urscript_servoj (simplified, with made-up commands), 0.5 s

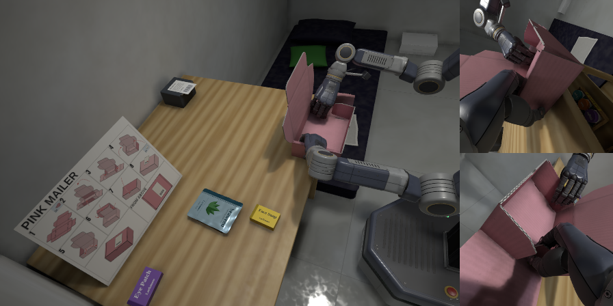R joints 19 36 -21 65 51 -85 -91, 561 -143 800, 24 3 -97, 3 100 4, 0, tips 20 43 122, 21 55 127, 5 52 124, -12 48 120, -27 47 109. L joints 2 29 5 68 52 -83 -110, 567 87 813, 45 -25 -86, 13 97 -22, 11, tips 15 -34 124, 21 -60 126, 4 -61 126, -12 -64 122, -27 -65 109. Torso joints 566. Base. Camera 474 750 1613, 34 -56 -76, -91 -38 -14
right: servoj([0.3347, 0.6304, -0.3690, 1.1337, 0.8961, -1.4808, -1.5849])
right: rq_move(255)
right: set_thumb([0.020, 0.043, 0.122])
right: set_index([0.021, 0.055, 0.127])
right: set_middle([0.005, 0.052, 0.124])
right: set_ring([-0.012, 0.048, 0.120])
right: set_little([-0.027, 0.047, 0.109])
left: servoj([0.0363, 0.5113, 0.0808, 1.1886, 0.9114, -1.4470, -1.9284])
left: rq_move(225)
left: set_thumb([0.015, -0.034, 0.124])
left: set_index([0.021, -0.060, 0.126])
left: set_middle([0.004, -0.061, 0.126])
left: set_ring([-0.012, -0.064, 0.122])
left: set_little([-0.027, -0.065, 0.109])
set_torso([0.566])
set_base([0.000, 0.000, 0.0000])

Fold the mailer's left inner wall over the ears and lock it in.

right: servoj([0.3346, 0.6273, -0.3734, 1.0879, 0.8747, -1.4580, -1.6021])
right: set_thumb([0.020, 0.074, 0.104])
right: set_index([0.019, 0.030, 0.115])
right: set_middle([0.005, 0.041, 0.120])
right: set_ring([-0.011, 0.045, 0.119])
right: set_little([-0.027, 0.048, 0.109])
left: servoj([0.0374, 0.5157, 0.0815, 1.1776, 0.9122, -1.4445, -1.9340])
left: rq_move(246)
left: set_thumb([0.015, -0.043, 0.123])
left: set_index([0.021, -0.057, 0.124])
left: set_middle([0.005, -0.062, 0.125])
left: set_little([-0.027, -0.066, 0.109])
set_torso([0.564])
